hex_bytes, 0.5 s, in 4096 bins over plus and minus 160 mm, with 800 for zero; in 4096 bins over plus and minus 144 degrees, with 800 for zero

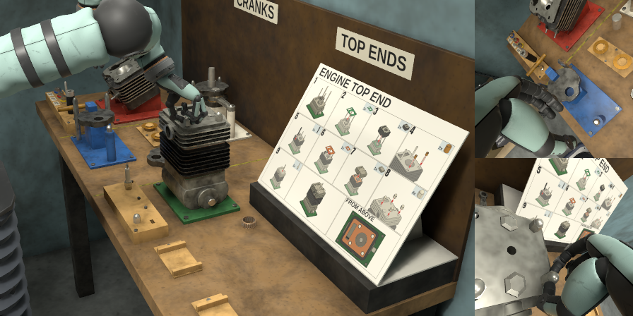R -96 482 1141, 0 100 0, 95 0 -32, 4, tips 14 27 90, 16 49 92, 5 38 53. L -329 430 1402, 18 91 -38, 42 -42 -80, 32, tips 13 -16 105, 20 -61 105, 5 -62 105. Base. Camera 1477, 1 44 90, 100 -2 0

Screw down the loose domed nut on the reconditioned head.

80E81481D7FF8006E0E7D7EB77C8327FA89484180080080E7FD7F87FD800800800989800800800800800800800800800800800800
